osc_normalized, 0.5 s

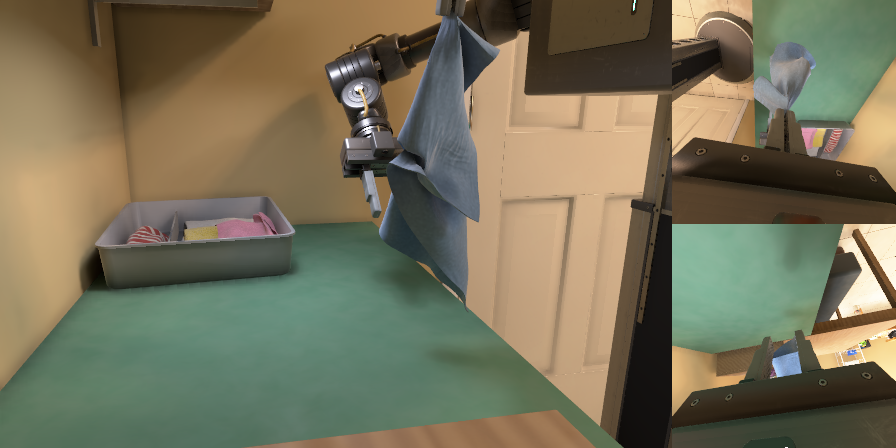R 419 -29 150, -3 70 -72, -100 -5 0, 31. L 414 164 402, 6 -17 -98, 100 -7 7, 3. Base. Camera 617 674 301, -16 -96 -24, -99 16 0

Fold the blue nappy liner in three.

[0.000, 0.000, 0.000, 0.000, 0.000, 0.000, 0.44, 0.000, 0.000, 0.000, 0.000, 0.000, 0.000, 0.90, 0.000, 0.000, 0.000]
